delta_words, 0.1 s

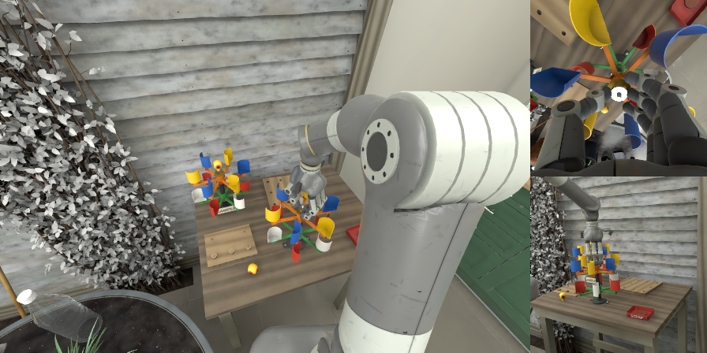R 133 603 503, 0 100 0, 78 0 -63, 24, tips 0 -24 176, 30 18 177, 0 23 178, -30 19 177. Base. Camera 841, 0 68 74, 100 0 0

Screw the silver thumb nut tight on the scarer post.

R right 0 cw 24 close 15t500505499i500500500m500494498r500499500 B500500500
